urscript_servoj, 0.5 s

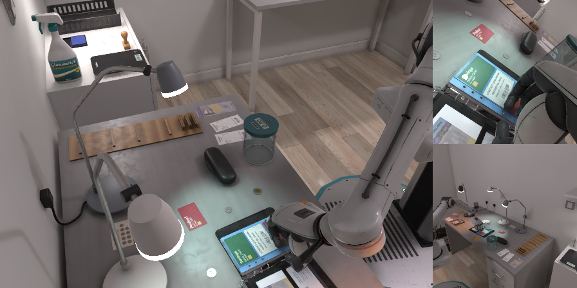R joints -45 61 67 -60 87 106, 609 361 18, 1 0 -100, 34 -94 0, 11, tips 24 44 154, 25 90 156, 9 62 105, -14 57 94, -30 55 85. Torso joints 506. Base. Camera 841 824 809, -10 -75 -66, -99 14 -1
servoj([-0.7816, 1.0562, 1.1634, -1.0548, 1.5253, 1.8550])
rq_move(235)
set_thumb([0.024, 0.044, 0.154])
set_index([0.025, 0.090, 0.156])
set_middle([0.009, 0.062, 0.105])
set_ring([-0.014, 0.057, 0.094])
set_little([-0.030, 0.055, 0.085])
set_torso([0.506])
set_base([0.000, 0.000, 0.0000])

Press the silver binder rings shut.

servoj([-0.7829, 1.0646, 1.1606, -1.0532, 1.5201, 1.8609])
set_middle([0.009, 0.062, 0.106])
set_little([-0.030, 0.056, 0.084])
set_base([0.000, 0.000, 0.0001])
